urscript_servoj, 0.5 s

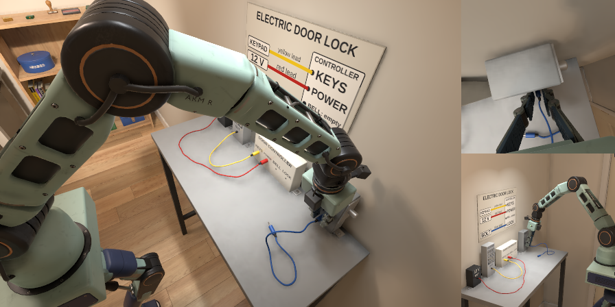R joints 22 42 6 87 3 38 -24, 632 -164 62, 25 3 -97, 8 -100 -1, 21. Torso joints 353. Base. Camera 260 -351 615, 34 64 -69, 89 -46 0
servoj([0.3825, 0.7302, 0.1052, 1.5153, 0.0482, 0.6697, -0.4217])
rq_move(216)
set_torso([0.353])
set_base([0.000, 0.000, 0.0000])

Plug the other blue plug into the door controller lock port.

servoj([0.3845, 0.7182, 0.1059, 1.5236, 0.0490, 0.6731, -0.4225])
rq_move(204)
set_base([0.000, 0.000, 0.0004])
